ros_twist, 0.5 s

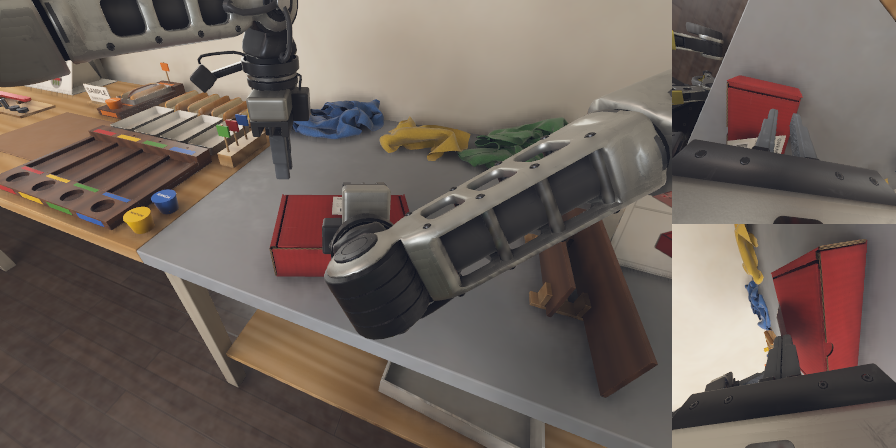R 453 -16 113, 91 3 -42, -42 -2 -91, 0. L 532 99 141, 0 0 -100, 100 3 0, 19. Base. Head 2 41. Camera 124 3 379, 75 3 -66, 4 -100 0

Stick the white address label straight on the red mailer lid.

right_twist: {linear: {x: -0.012, y: 0.000, z: -0.037}, angular: {x: 0.00, y: 0.00, z: 0.00}}
right_gripper: {position: 0.000}
left_twist: {linear: {x: 0.007, y: -0.188, z: -0.071}, angular: {x: 0.00, y: 0.00, z: 0.00}}
left_gripper: {position: 0.014}
cmd_vel: {linear: {x: 0.000, y: 0.000}, angular: {z: 0.000}}
head: {pan: 0.00, tilt: 0.00}
